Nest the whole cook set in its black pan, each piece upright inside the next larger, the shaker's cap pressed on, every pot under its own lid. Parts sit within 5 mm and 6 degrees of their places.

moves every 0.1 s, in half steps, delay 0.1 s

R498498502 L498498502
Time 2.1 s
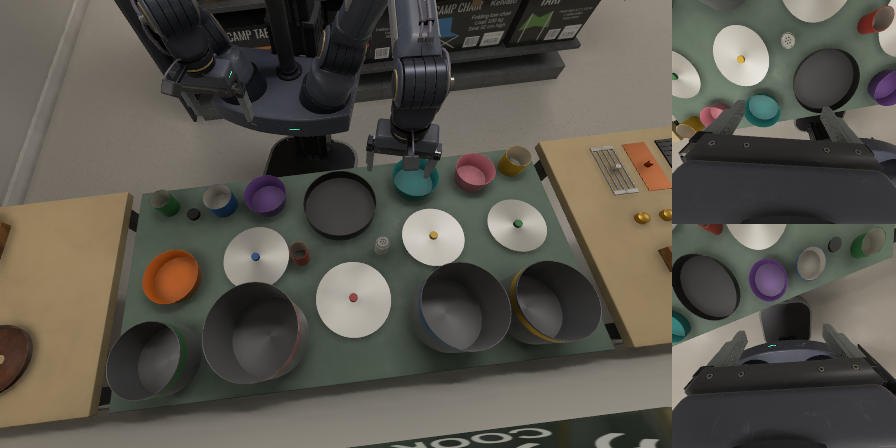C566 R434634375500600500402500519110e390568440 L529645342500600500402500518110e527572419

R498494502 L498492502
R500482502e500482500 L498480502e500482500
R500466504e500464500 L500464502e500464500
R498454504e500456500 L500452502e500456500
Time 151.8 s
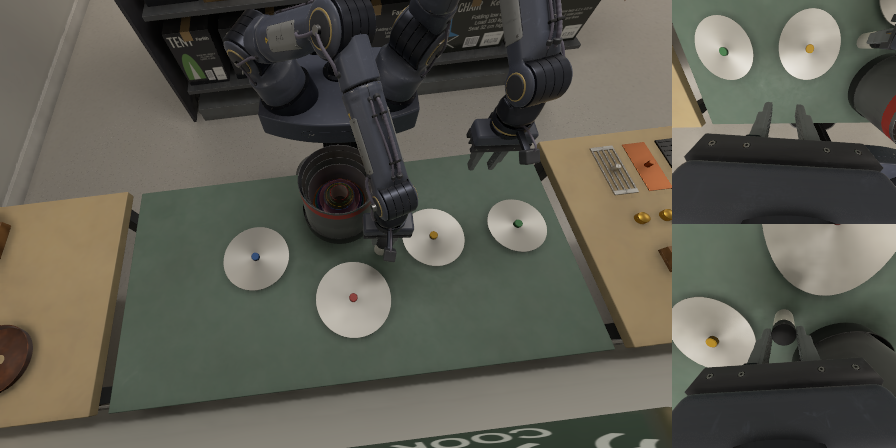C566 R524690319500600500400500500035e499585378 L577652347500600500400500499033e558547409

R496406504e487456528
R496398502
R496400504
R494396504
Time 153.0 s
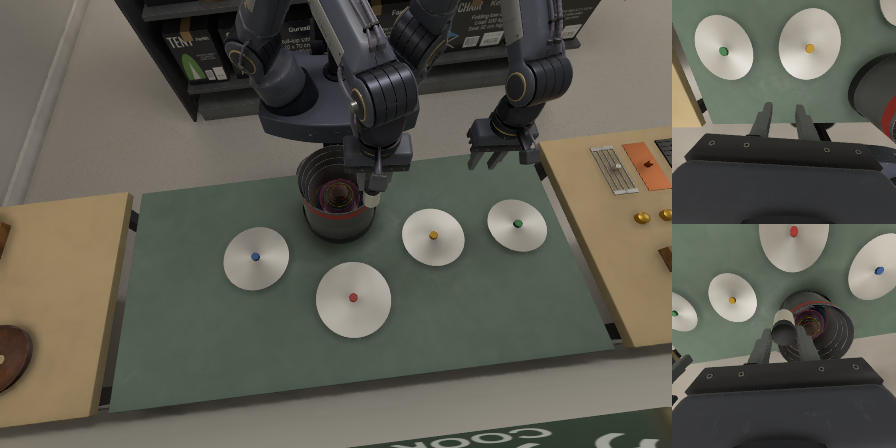C566 R511637332500600500400500500035e479555403 L576652348500600500400500499033e558547409

R449526549
R463522537
R471516529
R484508516
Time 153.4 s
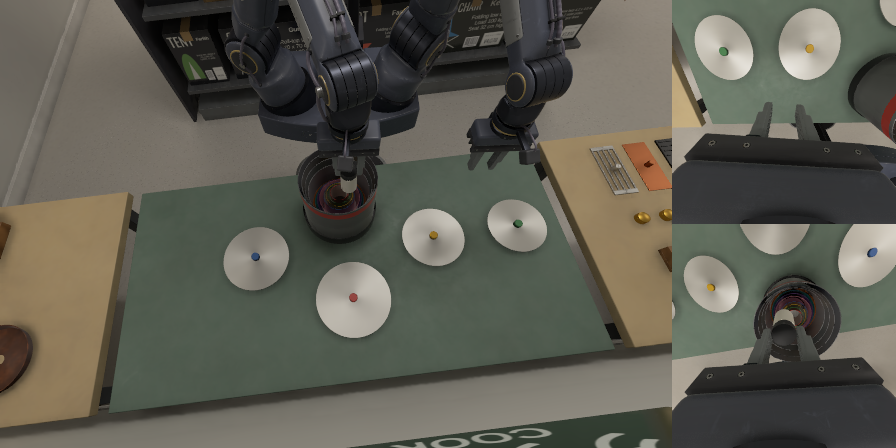C566 R501643342500600500400500500035e473551408 L576652348500600500400500499033e558547409

hold
hold
R488516516
R481534531
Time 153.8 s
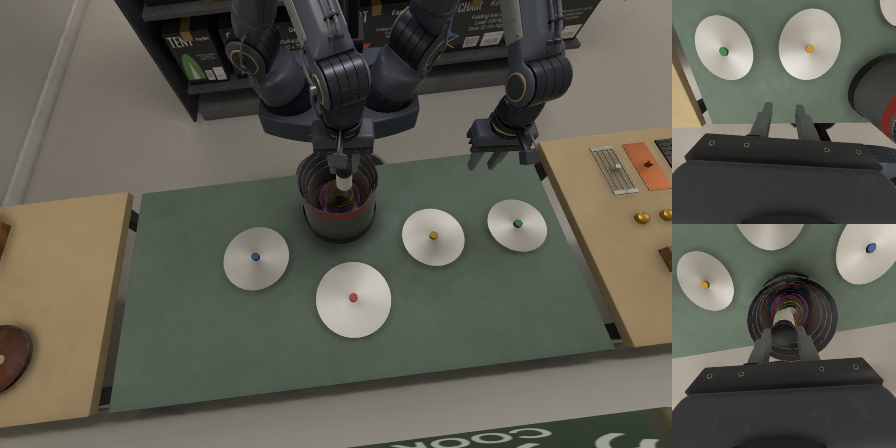C566 R500643343500600500400500500035e473551408 L576652348500600500400500499033e558547409

R481540533
R485542526
R490542516e516506498
R496542506e522510489
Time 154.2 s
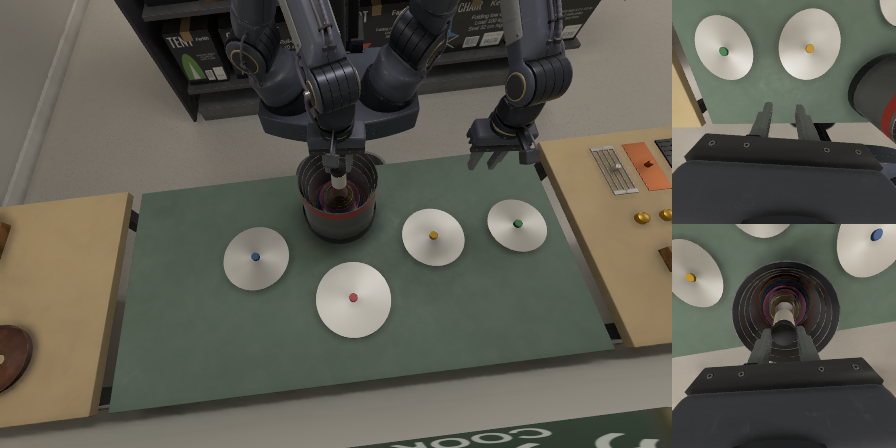C566 R496652349500600500400500500035e472550410 L576652348500600500400500499033e558547409

R498544502
R498544502
R498552502
R498562502
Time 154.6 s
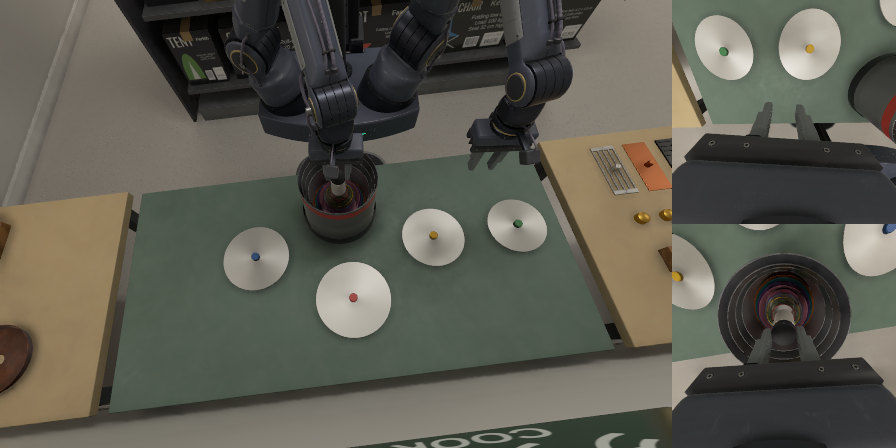C566 R496664349500600500400500500035e478554404 L576652348500600500400500499033e558547409

R498562502
R498556502
R498542502
R498528502
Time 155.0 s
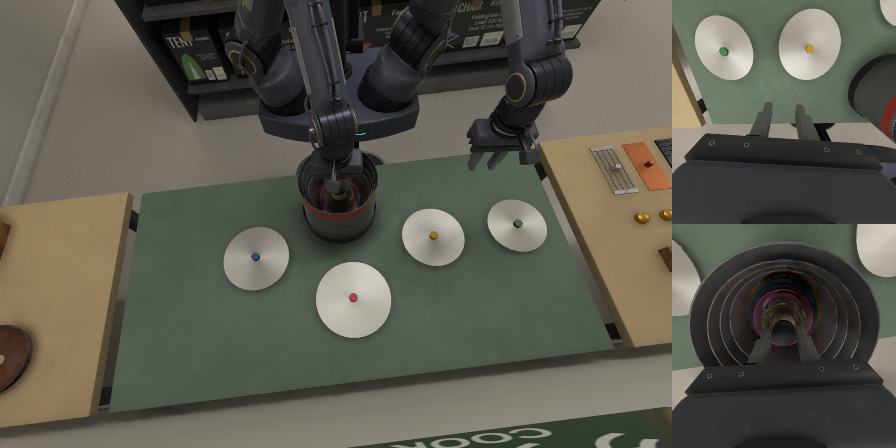C566 R496677350500600500400500500035e482559397 L576652348500600500400500499033e558547409

R498512502
hold
hold
R498500502498500500512
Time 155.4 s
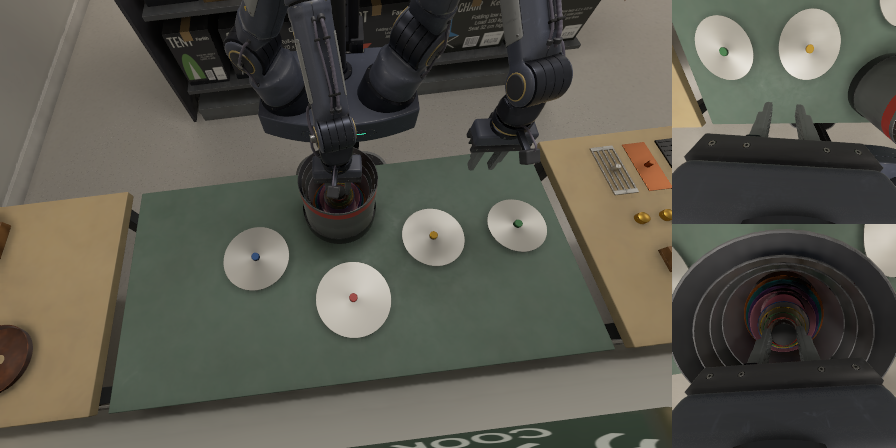C566 R496680350500600500400500500035e483559396 L576652348500600500400500499033e558547409

hold
hold
hold
hold
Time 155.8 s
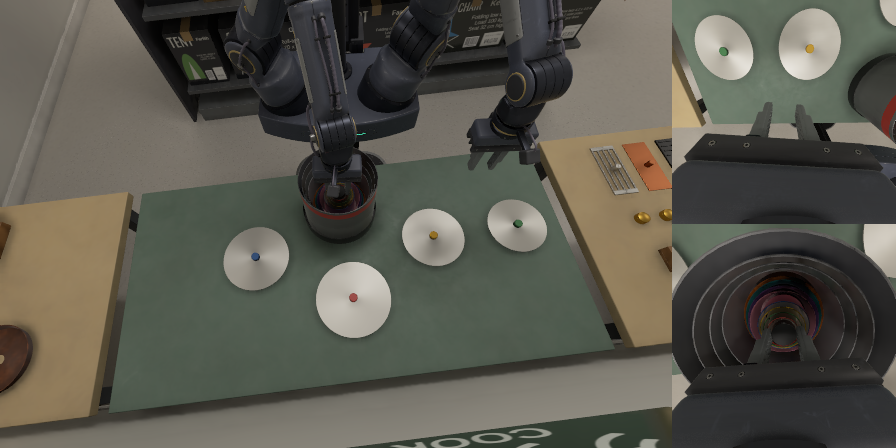C566 R496680350500600499400500500040e483559396 L576652348500600500400500499033e558547409

hold
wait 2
R496470500 L512508498500500500507
R492442498 L530518493
R482420493 L544528491
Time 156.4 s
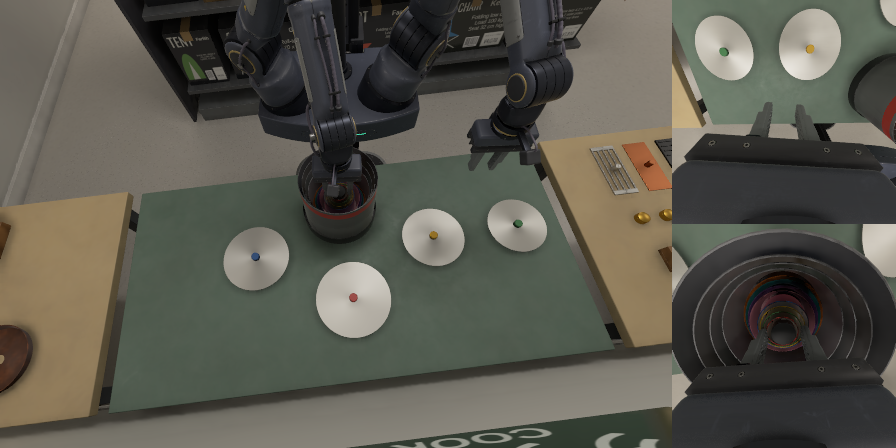C566 R495677349500600500400500500047e482558398 L578653347500600500400500499033e558548408

R470412485e457470535 L550534487
R453410477e451474527 L558538484
R439424472e450480513 L560538484
R425444466 L560540484
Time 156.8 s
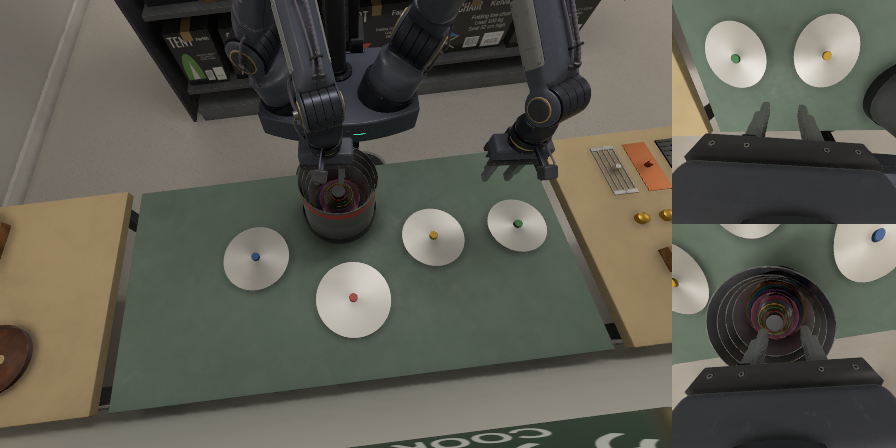C566 R488657345500600499400500500047e469550406 L591661344500600500400500499040e560553393

R413460458 L560540482
R409480457502500500500 L560540482
R405494455 L562540482
R409502457 L556536484
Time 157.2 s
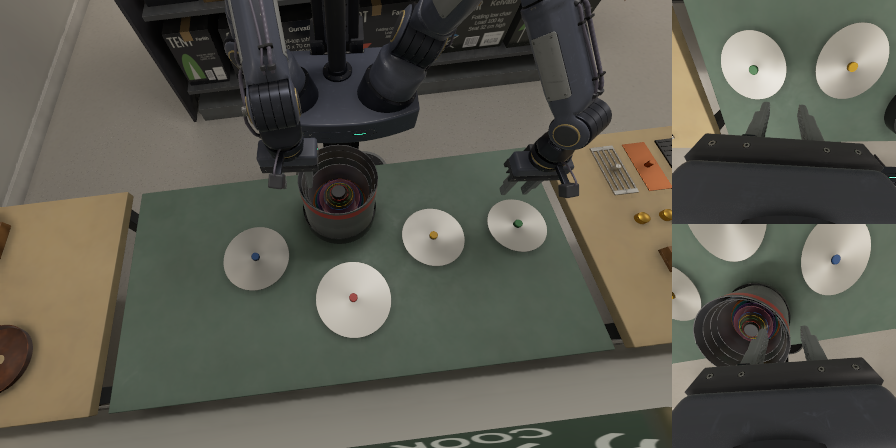C566 R471650337501600500400501500047e461549403 L603670340500600500400500500040e565559384

R407502457 L554534486e527538461
R417504460 L546530489498502500500e525536465
R425506464 L540526489
R439504472 L532520493
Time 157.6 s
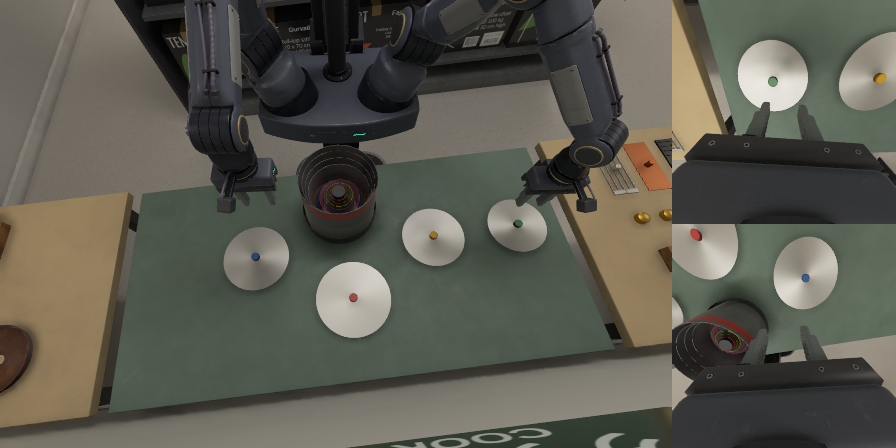C566 R449651326500600500400500500047e453552392 L616679336499600500400499500040e573568374

R458504483 L522514495
R476502493 L512506498
L504500500
hold
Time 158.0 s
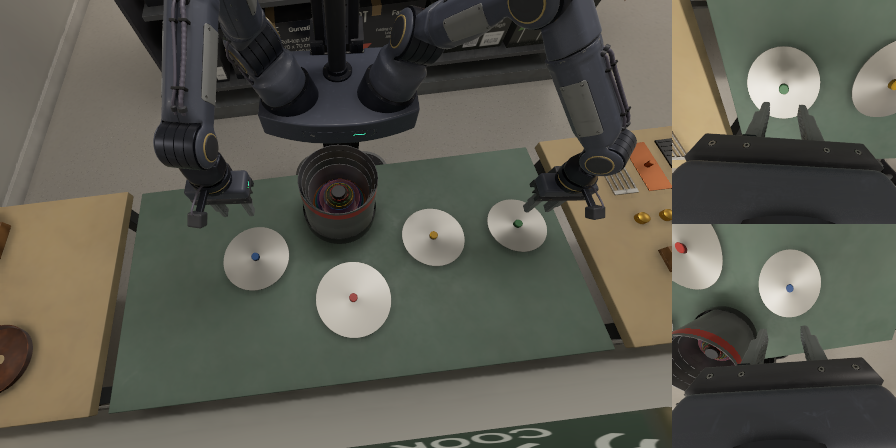C566 R442652323500600500400500500047e451553390 L620681334499600500400499500040e575571372

hold
hold
hold
L496498502
L496496502
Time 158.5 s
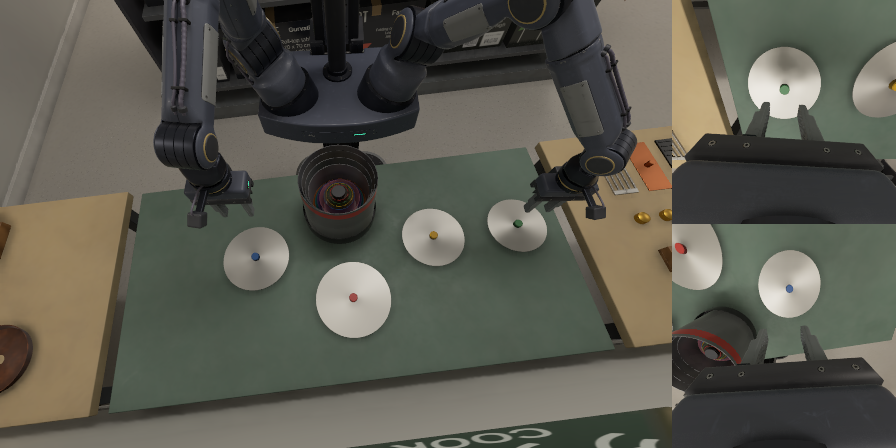C566 R442652323500600500400500500047e451553390 L620682334499600500400499500040e575571372

hold
hold
L498498502
hold
L498510502
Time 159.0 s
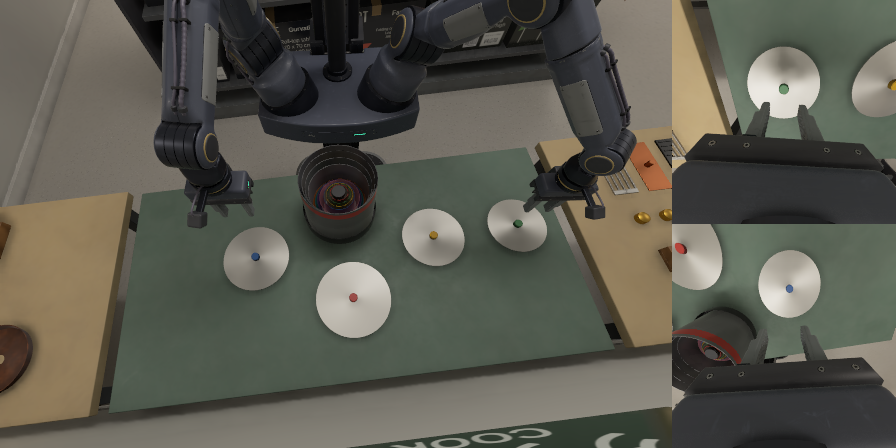C566 R442652323500600500400500500047e451553390 L620681334499600500400499500040e575571373

L498534500500500498500
L498554500
L498568500
L500568502
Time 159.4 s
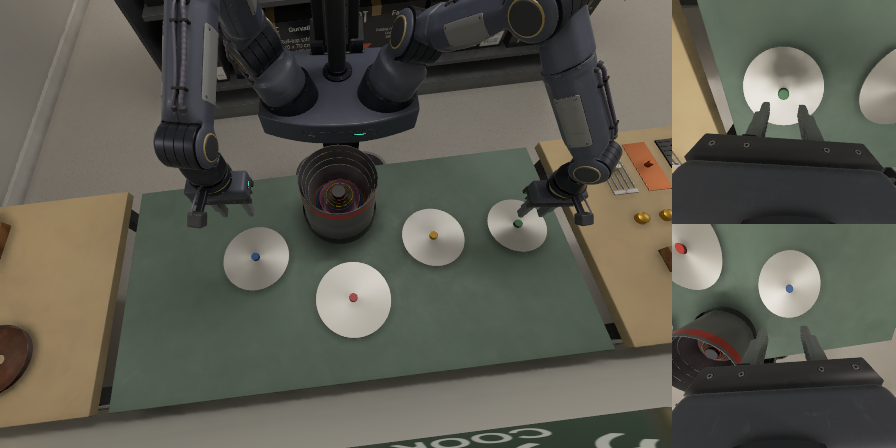C566 R442652323500600500400500500047e451553390 L619690334500600500400500500040e576574369

L498562502500500500500
R498498502 L498548502
L498534502
L498520502
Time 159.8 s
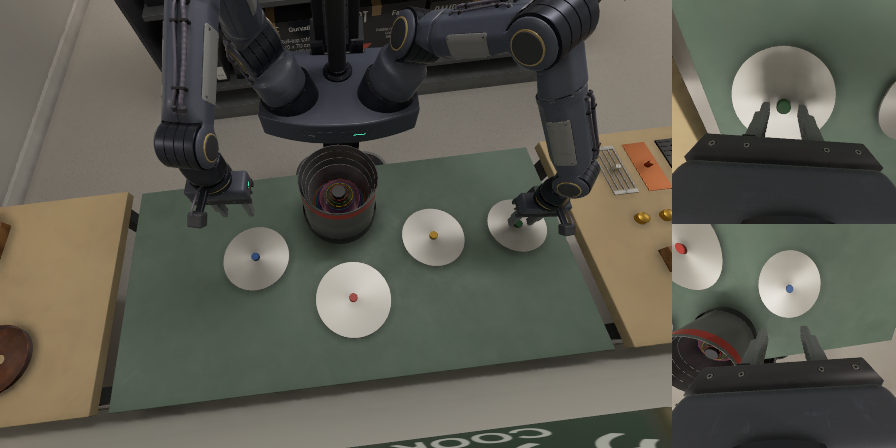C566 R442652323500600500400500500047e451553390 L619704334500600500400500500040e580584364

hold
hold
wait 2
L500498502500500500460
hold
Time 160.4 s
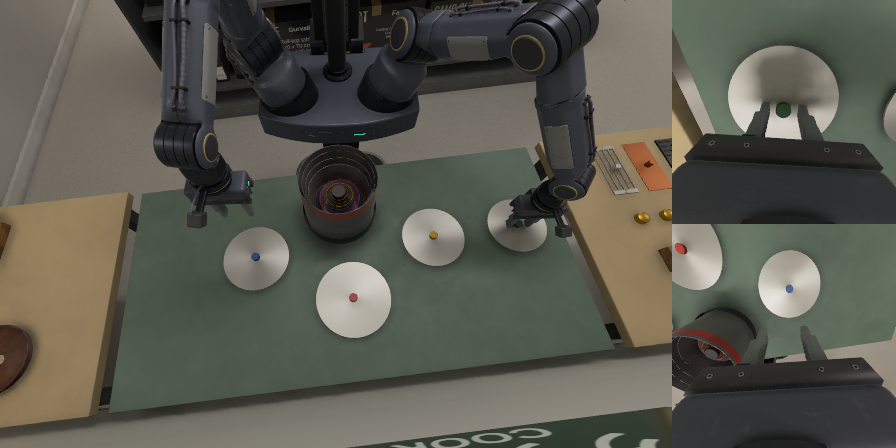C566 R442652323500600500400500500047e451553390 L619705334500600500400500500040e581585364

hold
hold
hold
hold
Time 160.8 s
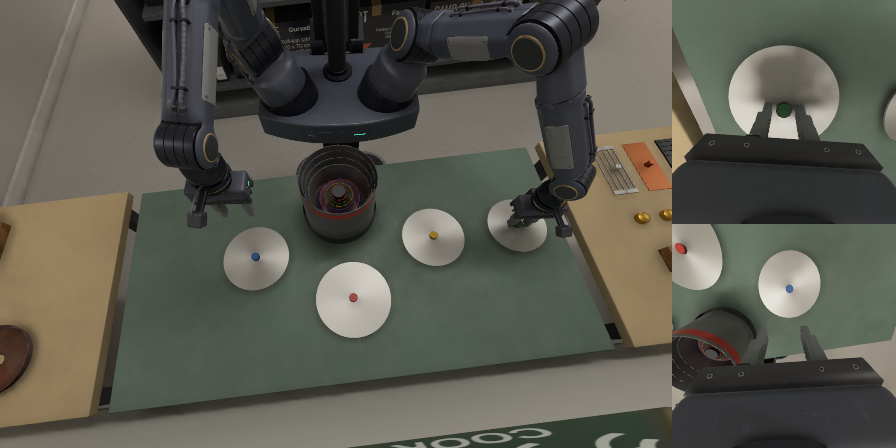C566 R442652323500600500400500500047e451553390 L620705334500600500400500500026e581585364

hold
hold
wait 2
L482480503
L462460503
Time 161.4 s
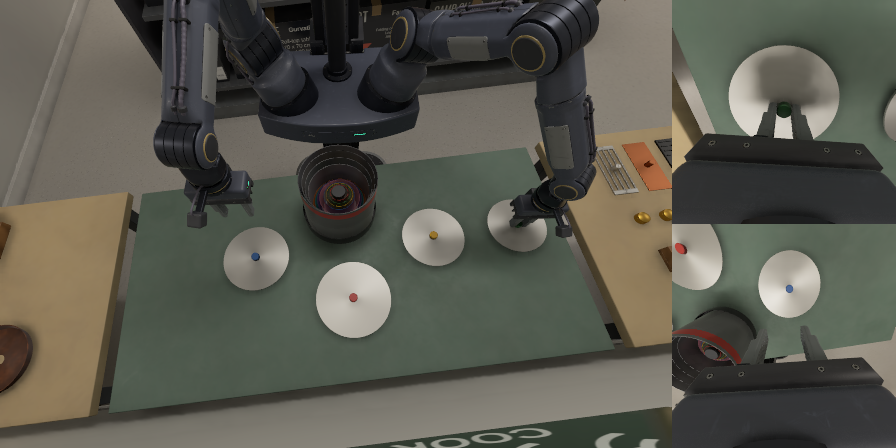C566 R442652323500600500400500500047e451553390 L619705335500600500400500500021e581585364

L440444506
L424436508e437442522
L414430510
L410432511
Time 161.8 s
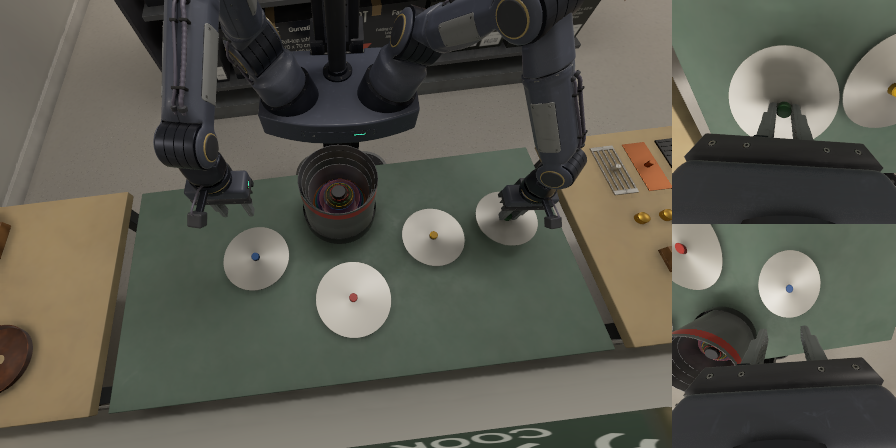C566 R442652323500600500400500500047e451553390 L603690336500600500400500500021e567570370

L410434509
L412436508
L410434509
L408434511
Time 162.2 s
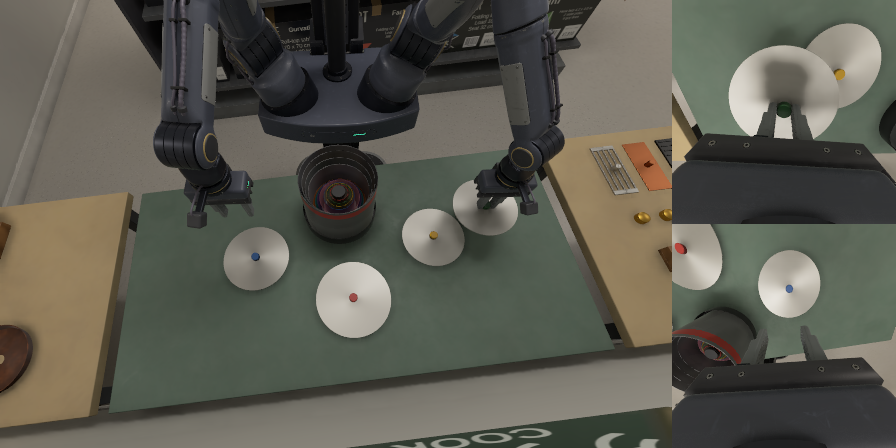C566 R442652323500600500400500500047e451553390 L586678337500600500400500500021e557561378

L408436509e446464556
L406438509e448470556
L406444509
L402446511
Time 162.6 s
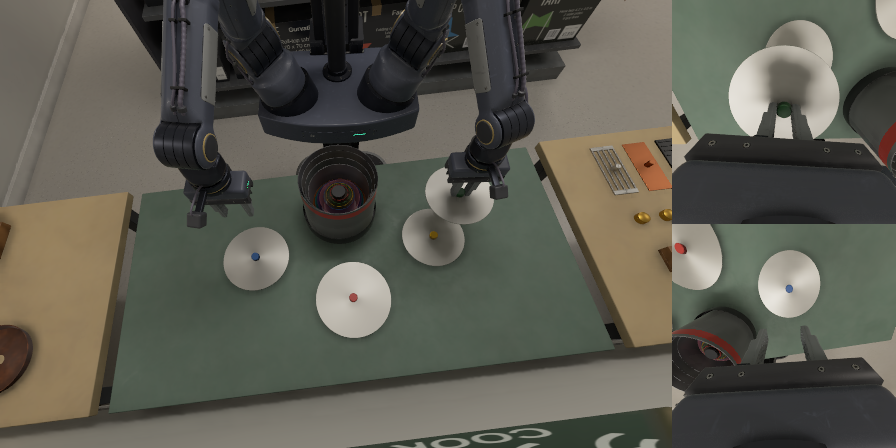C566 R441652323500600500400500500047e451553390 L563663339500600500400500500021e544551395

L402452511
L396456511
L394464511e455494535
L392474509
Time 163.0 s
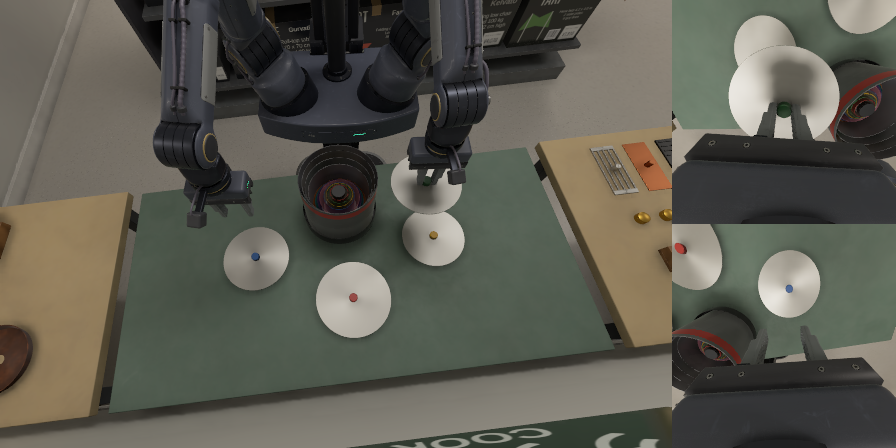C566 R441652323500600500400500500047e451553390 L540653342501600500400501500021e535548405

L392488509
L394498511
L402502511
L416504508
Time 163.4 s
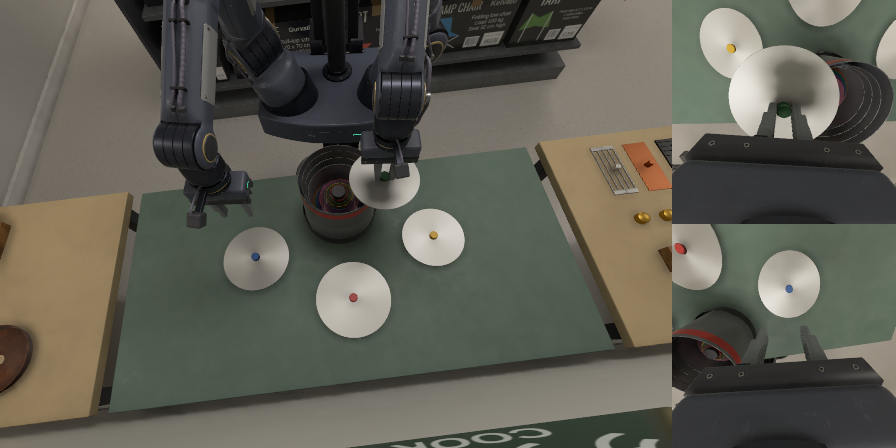C566 R441652323500600500400500500047e451553390 L520652343501600500400501500021e527549408

L434504508
L456502505
L478500505
L494498502
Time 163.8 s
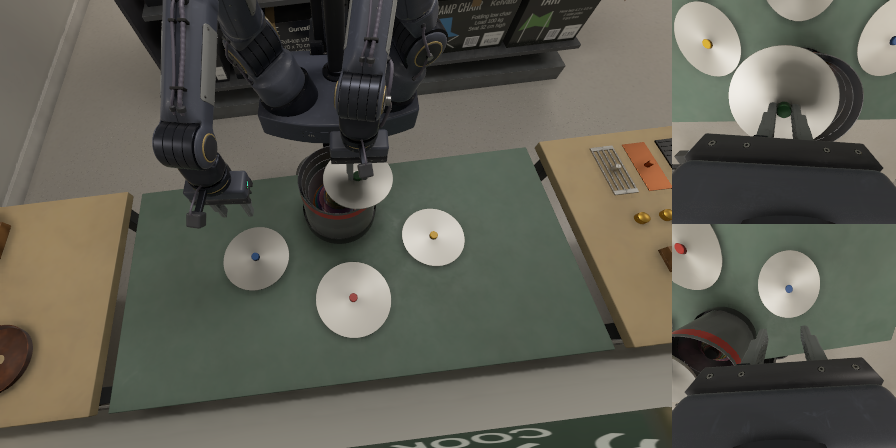C566 R441652323500600500400500500047e451553390 L507653344500600500400500500021e520551409

hold
L502498502
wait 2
L502500502
L504500502e492502500
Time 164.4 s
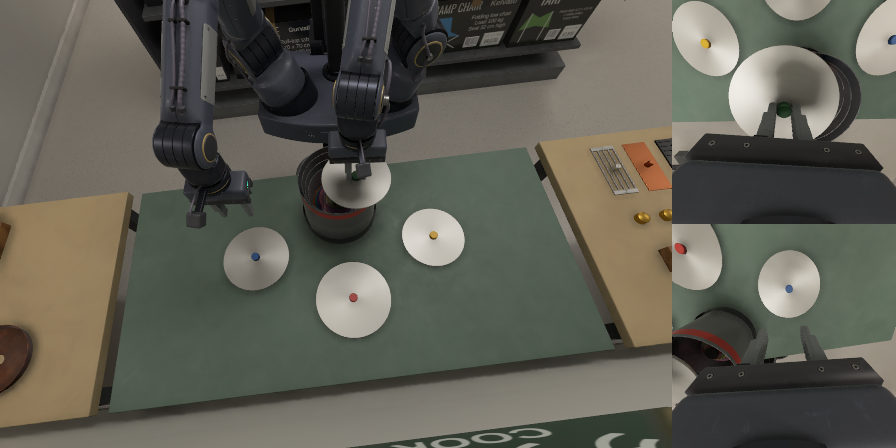C566 R441652323500600500400500500047e451553390 L507653345500600500400500500021e520551409

hold
hold
L476510515
L451522525
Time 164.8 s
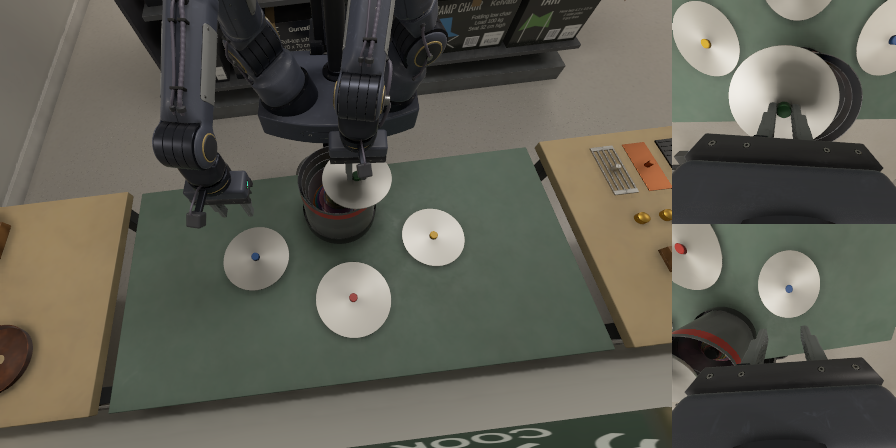C566 R441652323500600500400500500047e451553390 L505654345500600500400500500021e518551409

L447528528
L459528521
L478526513
L494526506
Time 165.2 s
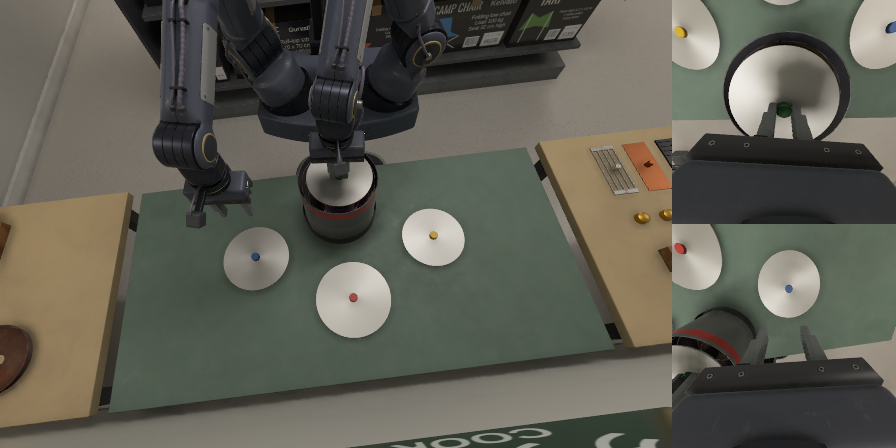C566 R441652323500600500400500500047e451553390 L496660350501600500400501500021e513553410

L500528502
L502528502
L502526502
L502526502
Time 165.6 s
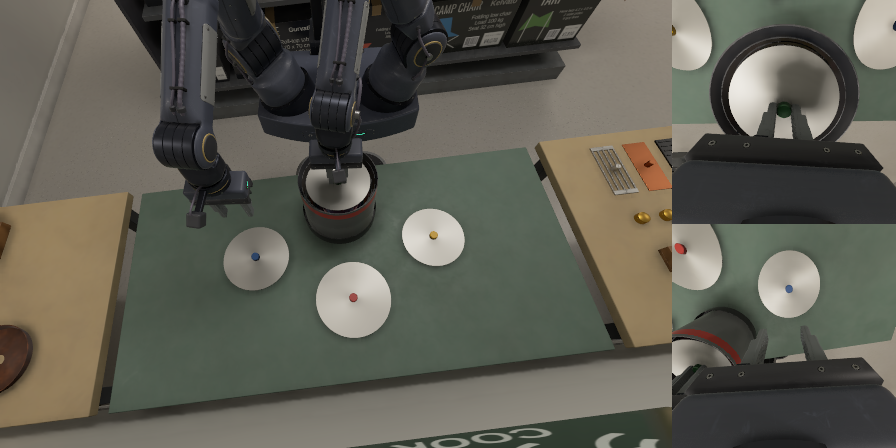C566 R441652323500600500400500500047e451553390 L496667350500600500400500500021e509556406

L500526502
L500526502
L502526502
L502522502
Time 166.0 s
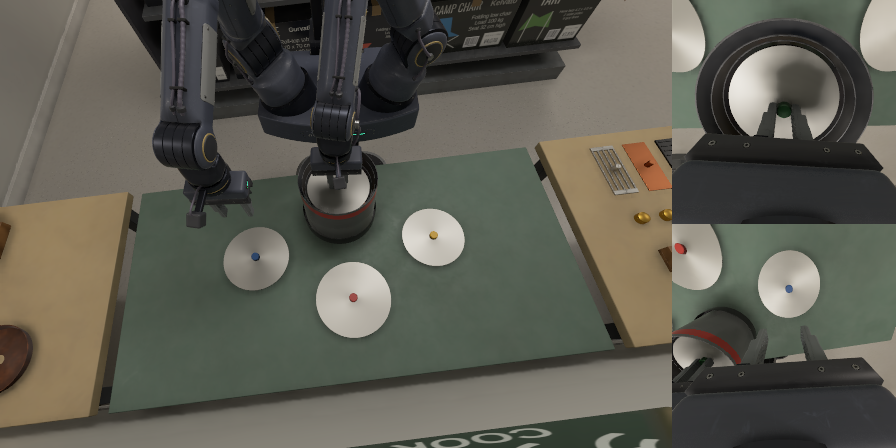C566 R441652323500600500400500500047e451553390 L496673350500600500400500500021e507558403

L502512502
hold
hold
L500500502500500500520
hold
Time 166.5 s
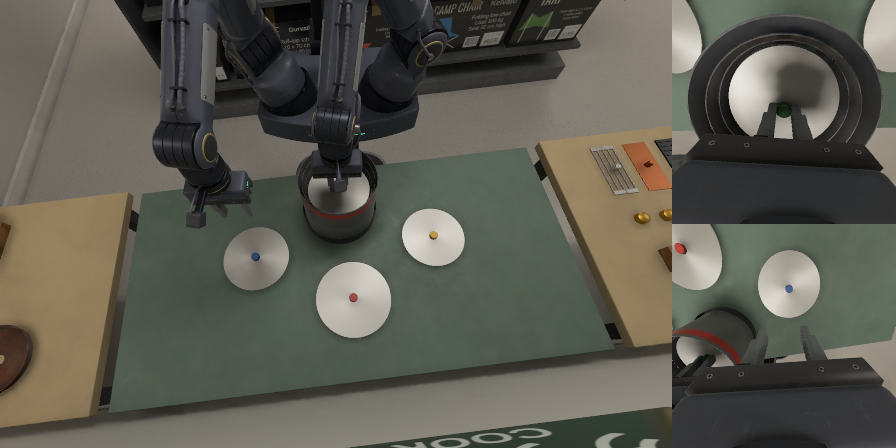C566 R441652323500600500400500500047e451553390 L496675350500600500400500500021e507559402

hold
hold
hold
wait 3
L506472500e507492518
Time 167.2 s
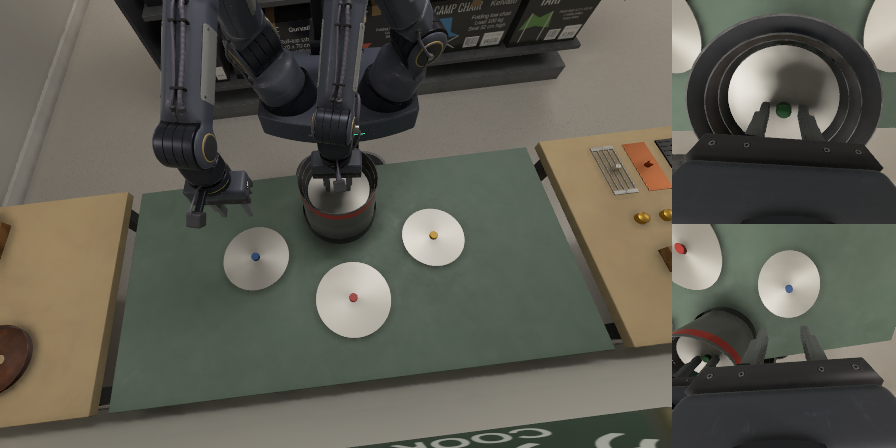C566 R441652323500600500400500500047e451553390 L496675350500600500400500500041e507559402

L514444498
L532426493
L552418485
L569426478
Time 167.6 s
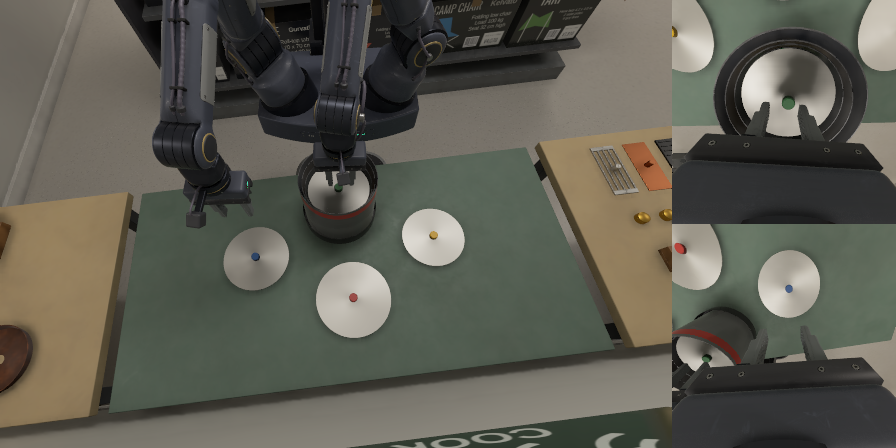C566 R441652323500600500400500500047e451553390 L500663348500600500400500500041e515553408

L583442472
L593470469e544488485
L599494467e535496473
L597518469e531504459
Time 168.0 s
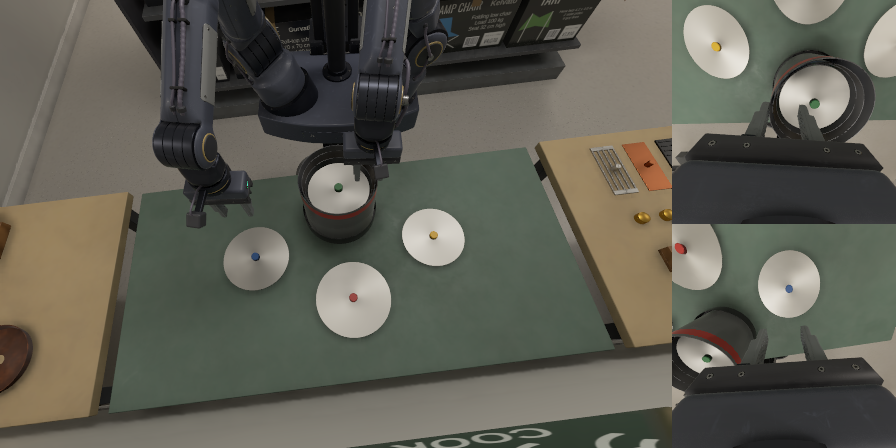C566 R441652323500600500400500500047e451553390 L519653342500600500400500500041e526550405

L595534469e529510449
L587548472e522516441
L583558474498498500500e522522433
L577564476
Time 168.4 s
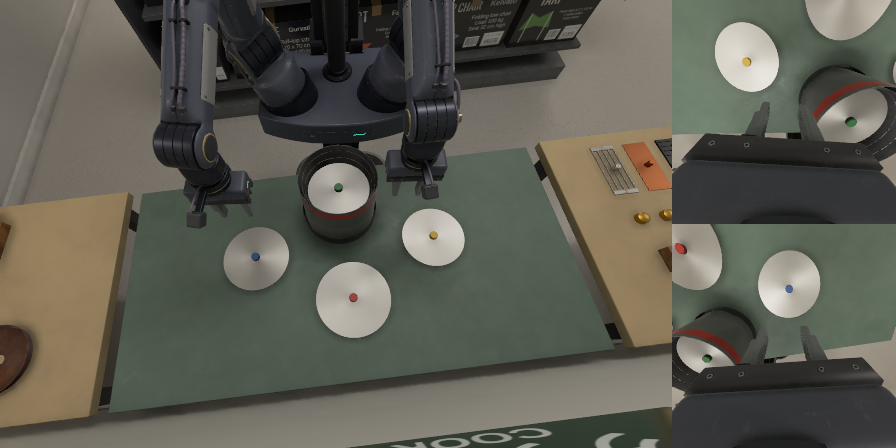C566 R441652323500600500400500500047e451553390 L537660335500600500400500500041e531552396

L575566476
L569562478
L560556482
L546544485
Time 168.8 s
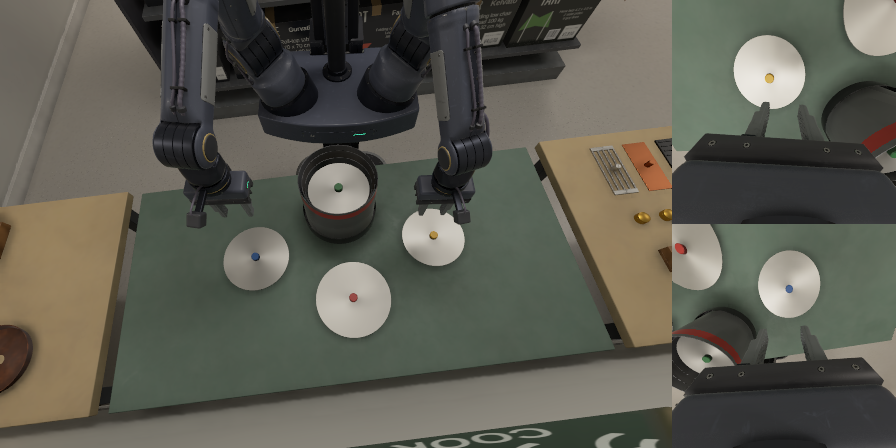C566 R441652323500600500400500500047e451553390 L555676329500600500400500499041e539560378

L534532489
L518514495
L504502500
hold
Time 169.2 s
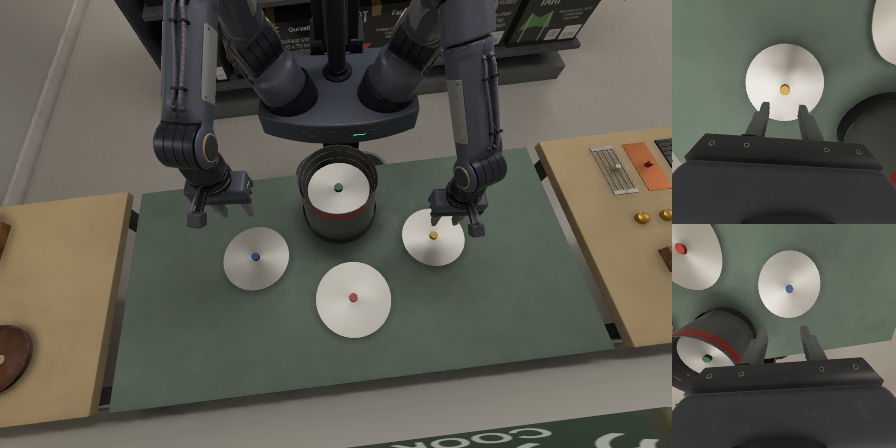C566 R442652323500600500400500500047e451553390 L561682327500600500400500499041e541563374

hold
hold
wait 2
L498498502
hold
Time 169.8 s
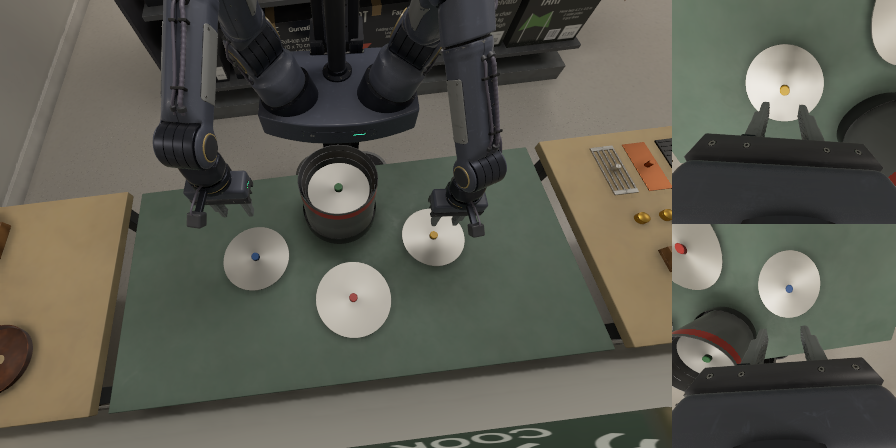C566 R441652323500600500400500500047e451553390 L561682327500600500400500499041e541563374

hold
hold
L498522502
L498546504
L500562504
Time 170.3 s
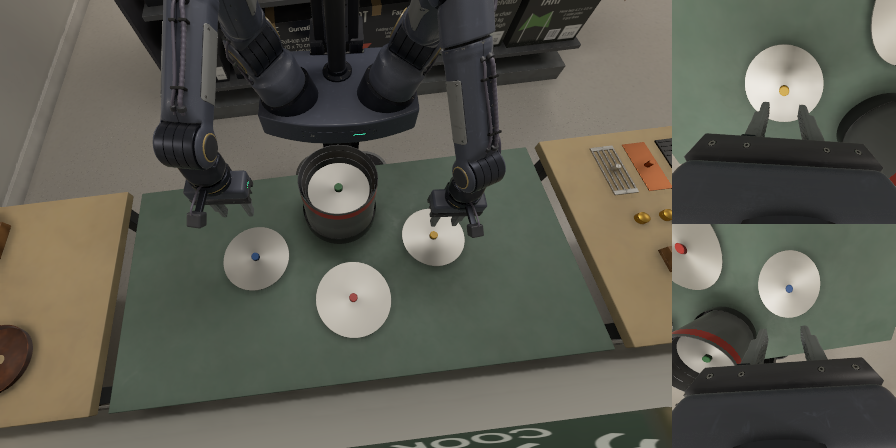C566 R441652323500600500400500500047e451553390 L561683327500600499400500499041e541564373

L498570502
L498568502
L500556502
L500540502500500500500
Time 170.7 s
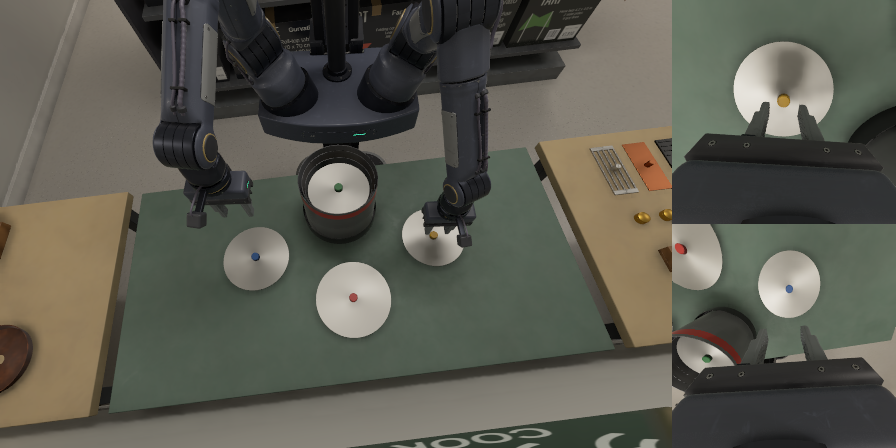C566 R441652323500600500400500500047e451553390 L560700327500600500400500499041e543574363

L500526502
L500514502
hold
hold
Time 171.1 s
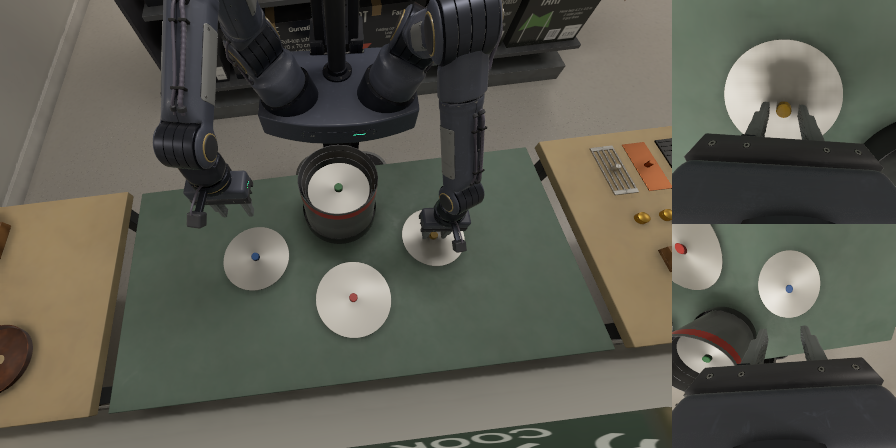C566 R441652323500600500400500500047e451553390 L560705327500600500400500500041e544577360

hold
L500498502500500500460
hold
hold
hold
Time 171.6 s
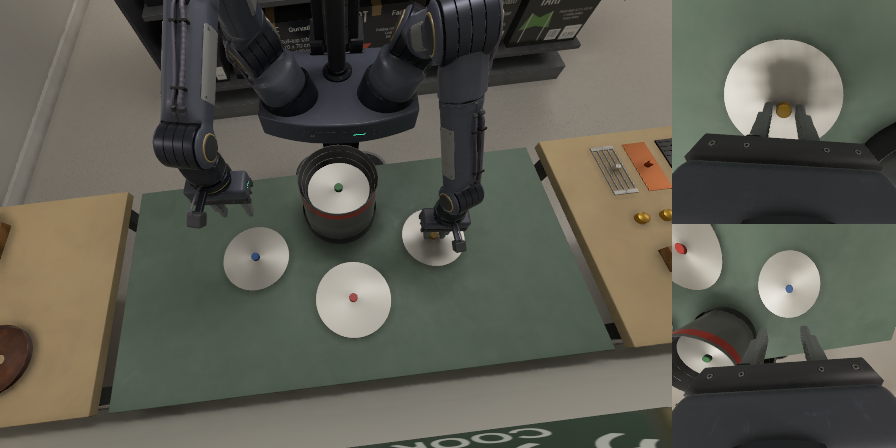C566 R441652323500600500400500500047e451553390 L560705327500600500400500500021e544577360

hold
hold
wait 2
L496476502e484488510
L492452504
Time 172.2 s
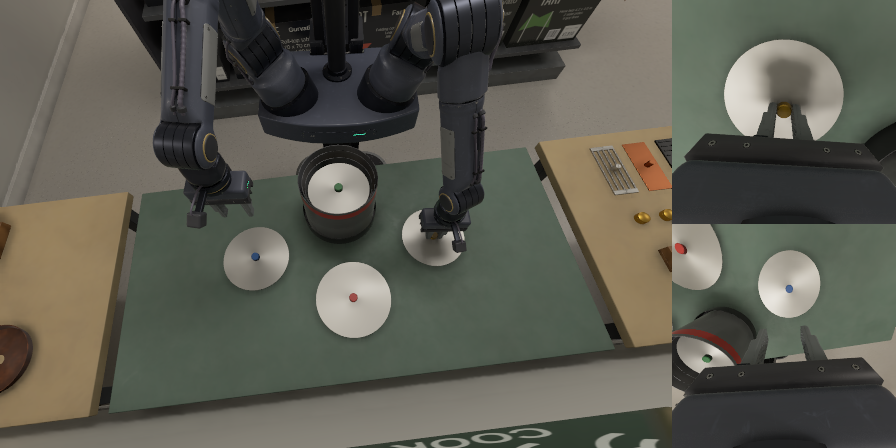C566 R441652323500600500400500500047e451553390 L561705327500600500400500499021e544577360

L486428506
L484410506
L482402507
L480400507
